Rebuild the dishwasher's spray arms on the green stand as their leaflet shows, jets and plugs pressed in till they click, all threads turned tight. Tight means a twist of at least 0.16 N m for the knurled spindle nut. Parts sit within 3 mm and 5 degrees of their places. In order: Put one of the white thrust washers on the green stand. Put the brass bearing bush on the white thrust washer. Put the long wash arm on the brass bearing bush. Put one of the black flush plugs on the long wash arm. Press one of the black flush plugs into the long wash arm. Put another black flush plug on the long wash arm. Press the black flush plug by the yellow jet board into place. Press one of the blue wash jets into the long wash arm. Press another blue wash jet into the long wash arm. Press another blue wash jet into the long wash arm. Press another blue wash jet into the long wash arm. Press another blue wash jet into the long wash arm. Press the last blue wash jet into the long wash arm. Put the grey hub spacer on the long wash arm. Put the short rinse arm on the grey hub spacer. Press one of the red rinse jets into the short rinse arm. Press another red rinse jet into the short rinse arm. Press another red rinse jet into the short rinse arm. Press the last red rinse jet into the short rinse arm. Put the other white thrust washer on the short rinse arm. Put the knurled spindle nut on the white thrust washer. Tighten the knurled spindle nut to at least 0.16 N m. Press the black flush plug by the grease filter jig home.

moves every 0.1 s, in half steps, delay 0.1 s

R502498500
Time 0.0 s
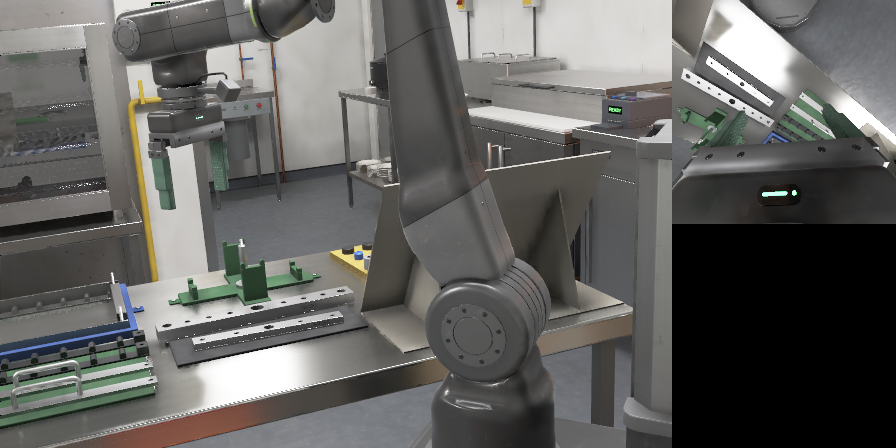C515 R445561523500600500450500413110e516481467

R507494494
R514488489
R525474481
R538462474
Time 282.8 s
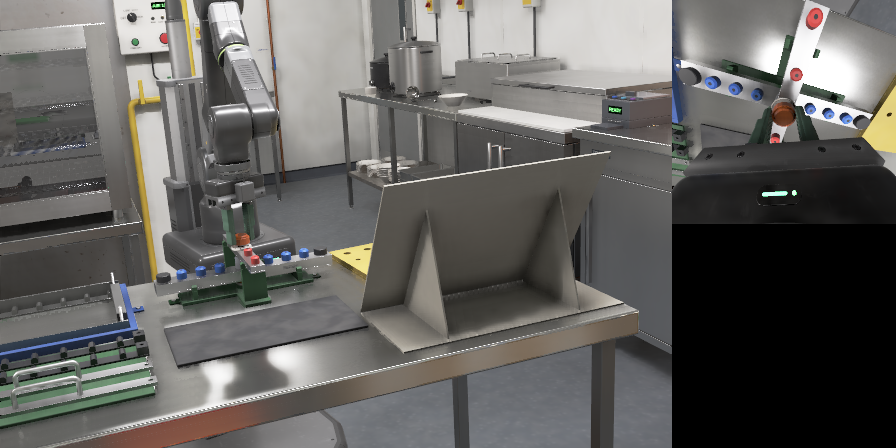C515 R445606621500600500582500557033e438485689

R500498500500602500500
R500498500500602500500
R498498500500602500500
R498498500500600500500
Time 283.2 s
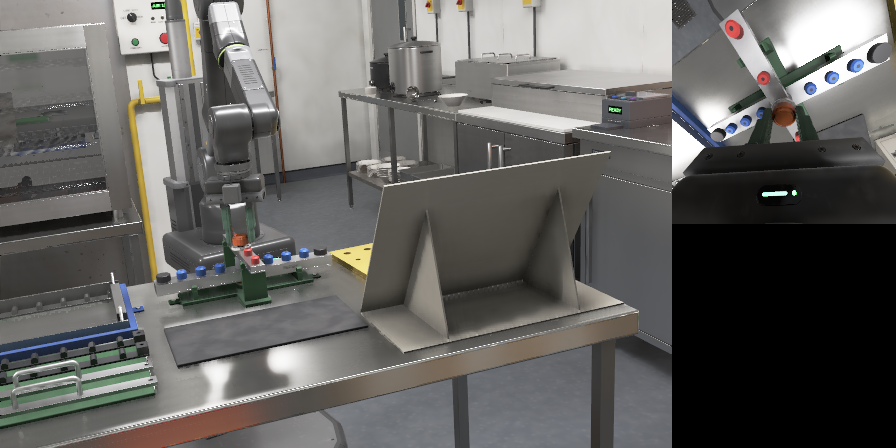C515 R445606621500600500598500482033e438485689

R498498500500600500500
R498498500500602500500
R498498500500602500500
R498498500500602500500
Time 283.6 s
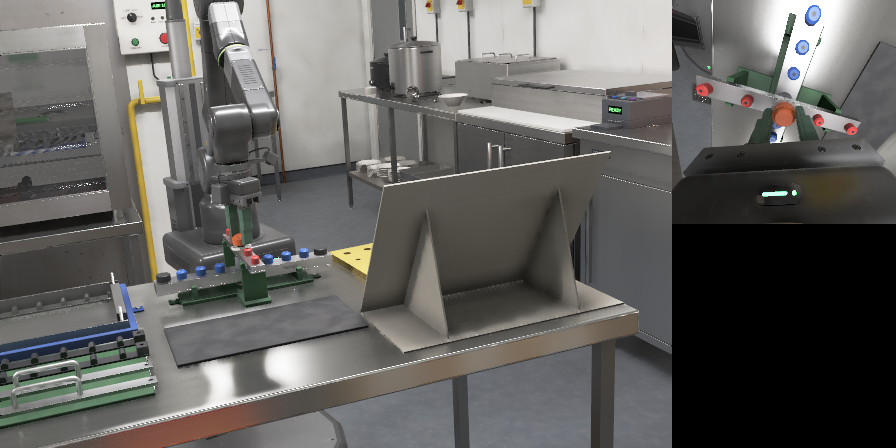C515 R445606621500600500558500418033e438485689

R498498500500602500500
R498498500500602500500
R498498500500602500500
R498498500500602502500
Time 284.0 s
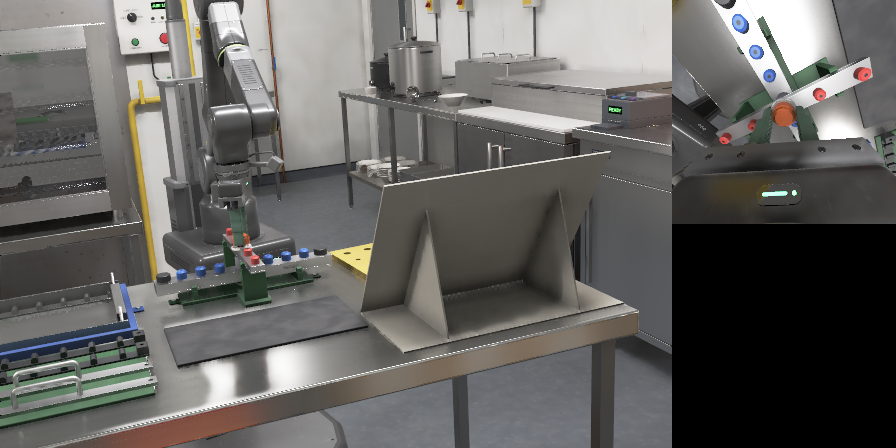C515 R445606621500600500484500401033e438485689

R498498500500602502500
R498498500500594500500
R498498500500558500500
R498498502500520500500
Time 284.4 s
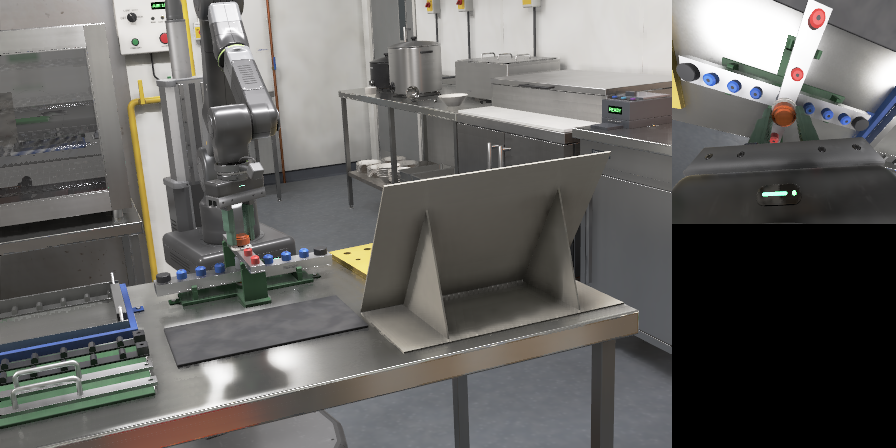C515 R445606621500600500420500440033e438485689

hold
hold
R498498502500500500510
hold
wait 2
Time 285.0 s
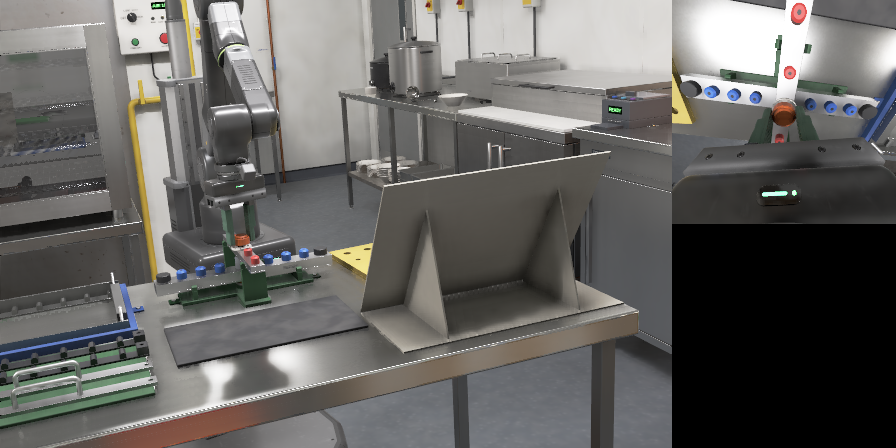C515 R445606621500600500415500447033e438485689

hold
hold
R500498500500476500500
R500498500500432500500
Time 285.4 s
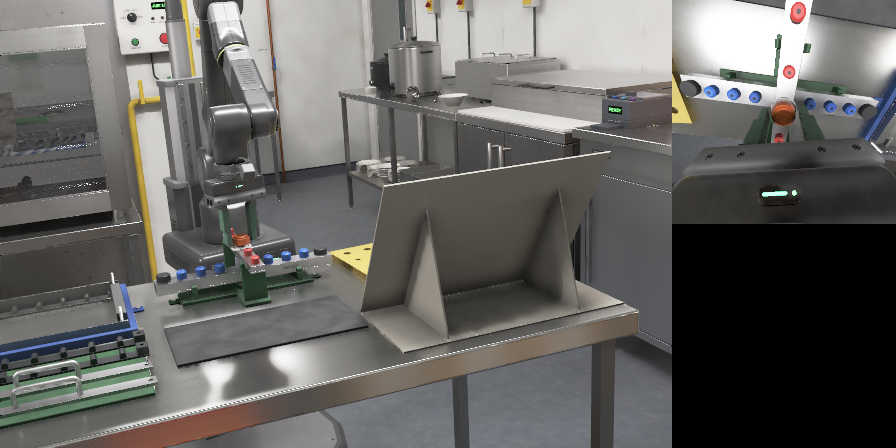C515 R445606621500600500416500445043e438485689

R500500502500404500500
R500500502500396500500
R500498502500394500500
R500498502500392500500
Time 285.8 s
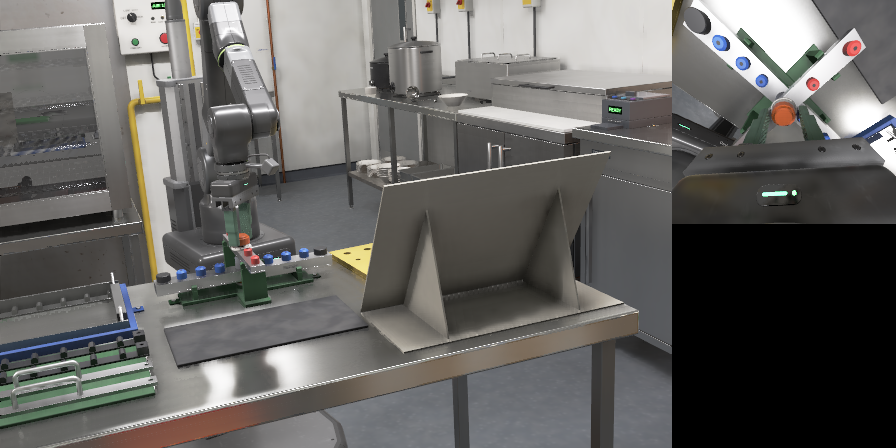C515 R445606621500600500473500404043e438485689

R500500502500392498500
R498500502500394498500
R498498502500394500500
R500498502500394500500
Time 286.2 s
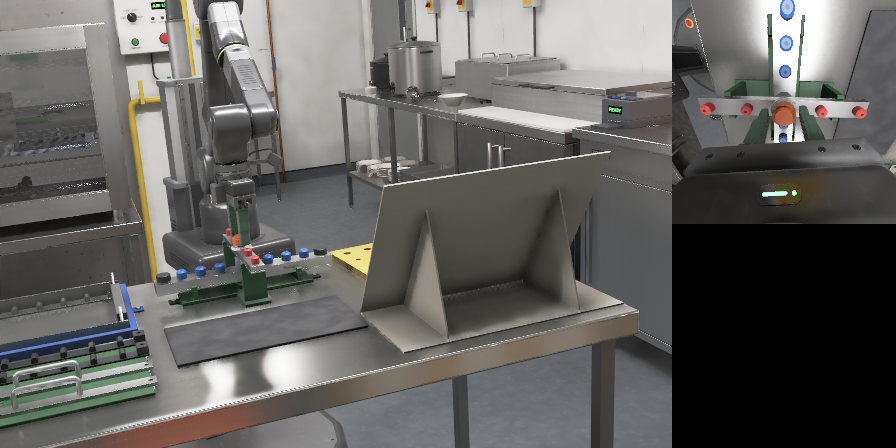C515 R445606621500600500552500415043e438485689

R500500500500394500500
R500500500500394500500
R500498502500394500500
R500498502500394500500
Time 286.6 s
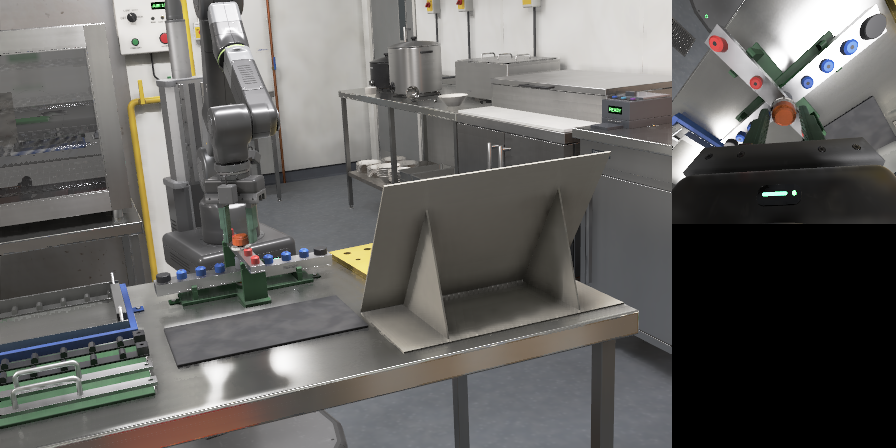C515 R445606621500600500598500480043e438485689

R498498502500394500500
R498500502500394500500
R500500502500394500500
R500500502500394500500
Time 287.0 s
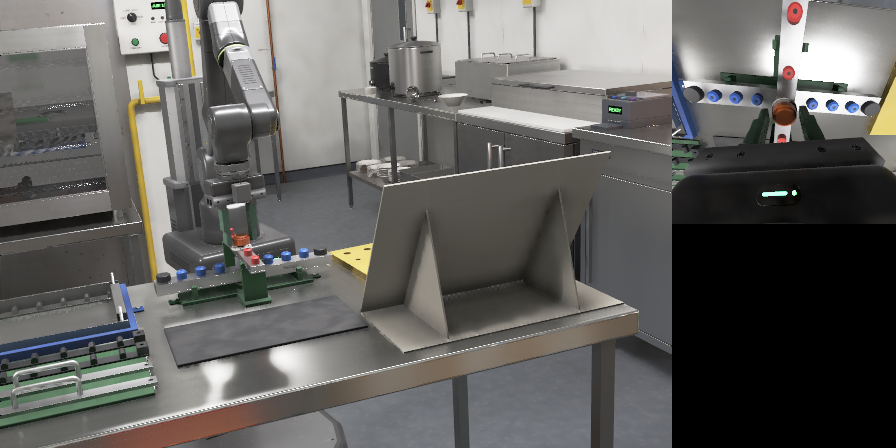C515 R445606621500600500582500557043e438485689

R500498502500394500500
R500498502500394500500
R500498500500394500500
R498500500500394500500
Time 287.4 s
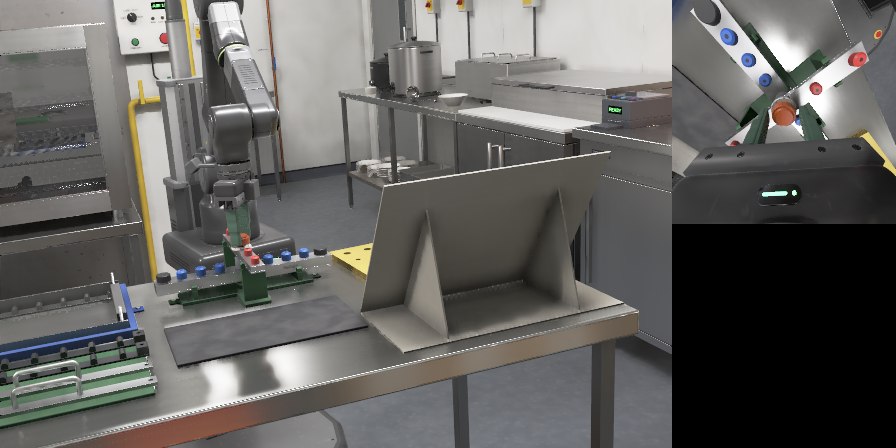C515 R445606621500600500514500599043e438485689

R498500502500394500500
R500498502500394498500
R500498502500394498500
R500498502500394500500
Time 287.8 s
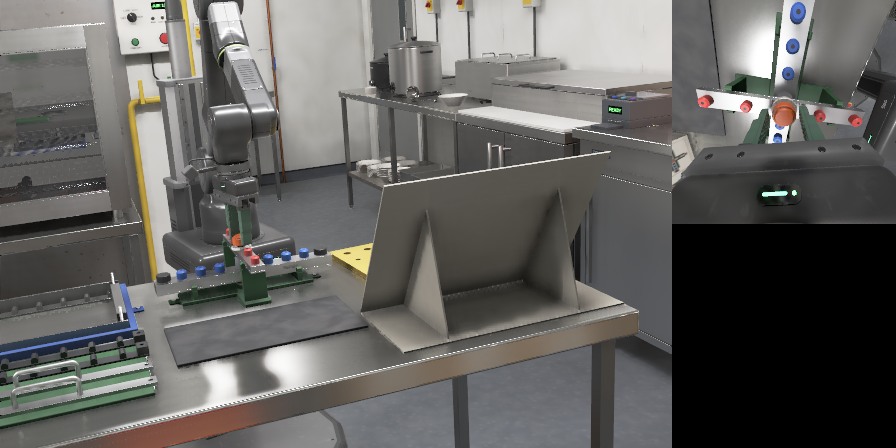C515 R445606621500600500438500578043e438485689

R500500502500394500500
R500500502500394500500
R498500500500410500500
R498500500500440500500
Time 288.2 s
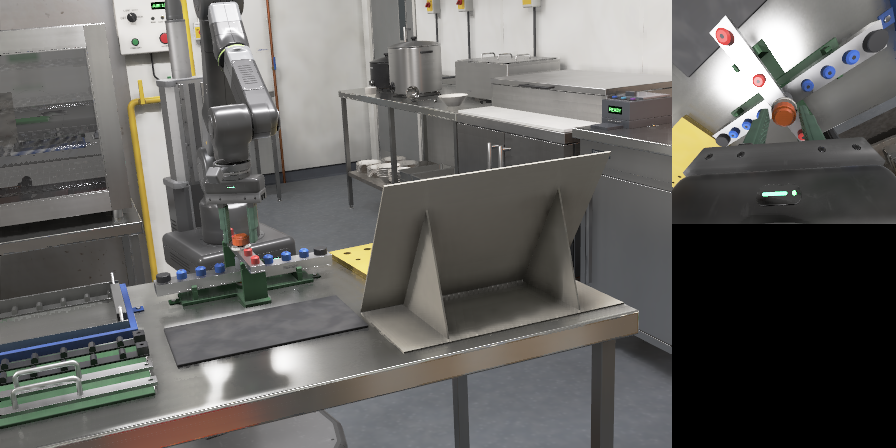C515 R445606621500600501401500510043e438485689

R500500502500468498500
R500500502500488498500
hold
hold
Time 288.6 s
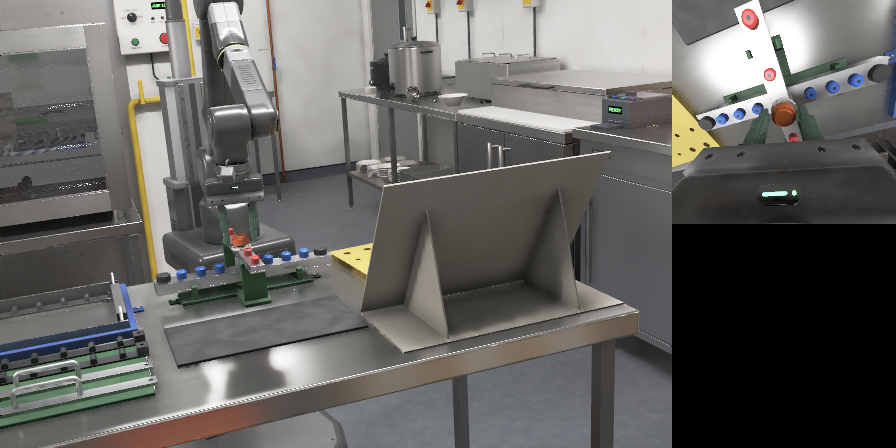C515 R445607621500600501401500489043e438485689

R500498502498500500460
R500498502498500500460
R500498502500500500460
hold
hold
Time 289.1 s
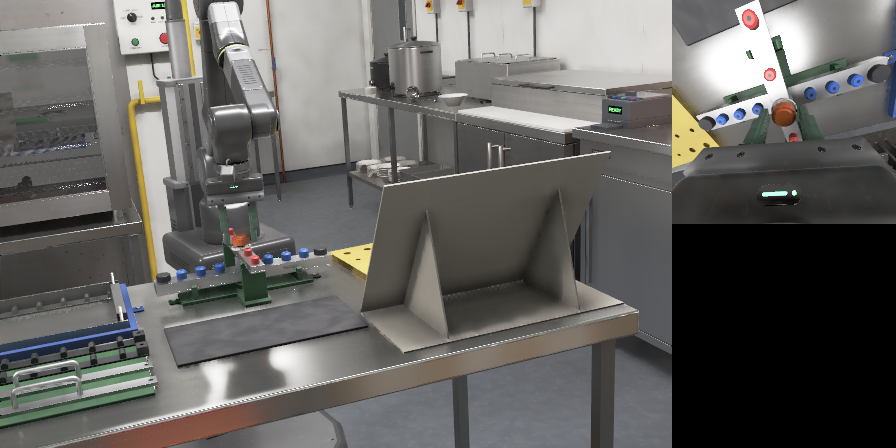C515 R445606621500600500401500488043e438485689

R498500502500500500490
R498500502500500500490
R498500502500500500490
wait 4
R498500502500546500500
R498500502500592500500
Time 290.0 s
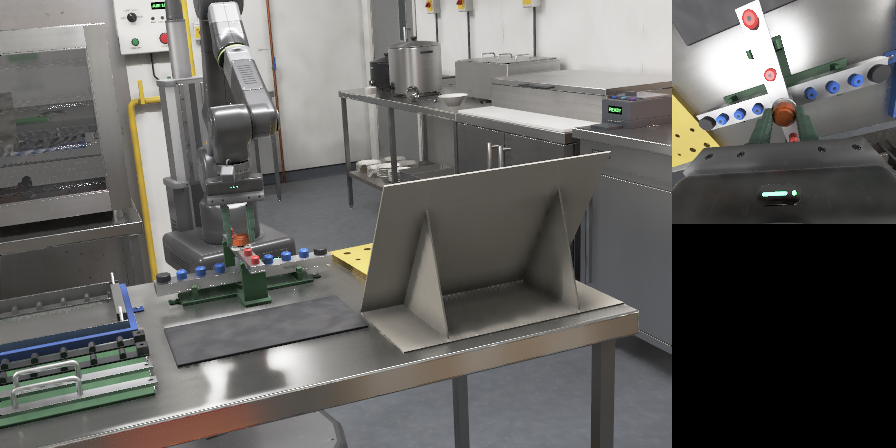C515 R445606621500600500401500489032e438485689

R498500502500608502500
R498500502500608502500
R500500502500608500500
R500500502500608500500
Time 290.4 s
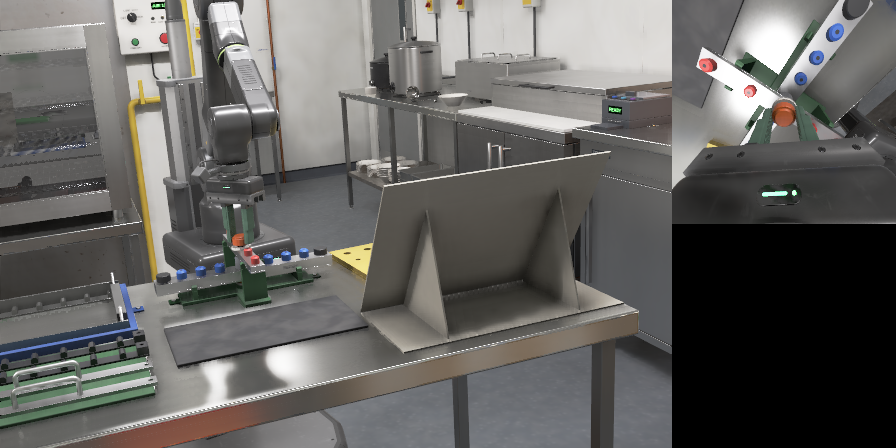C515 R445606621500600500420500560032e438485689

R500500502500610500500
R500500502500610500500
R500500502500608500500
R500500500500608500500
